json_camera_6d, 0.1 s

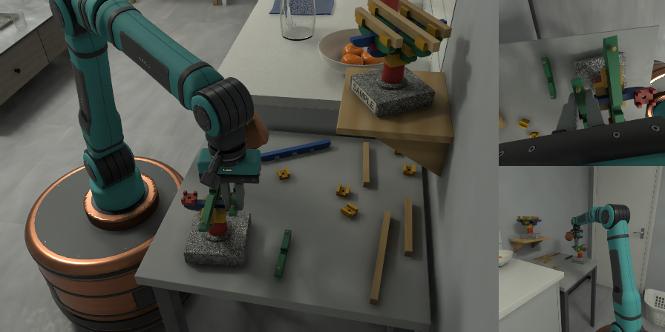R -30 73 939, 6 77 64, -99 -2 13, 13. Base. Camera 805, -7 -77 -64
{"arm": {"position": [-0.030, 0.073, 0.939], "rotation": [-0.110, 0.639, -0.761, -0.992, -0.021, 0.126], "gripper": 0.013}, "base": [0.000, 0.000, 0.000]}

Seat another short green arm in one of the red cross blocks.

{"arm": {"position": [-0.029, 0.075, 0.940], "rotation": [-0.110, 0.639, -0.761, -0.992, -0.021, 0.126], "gripper": 0.000}, "base": [0.000, 0.000, 0.000]}
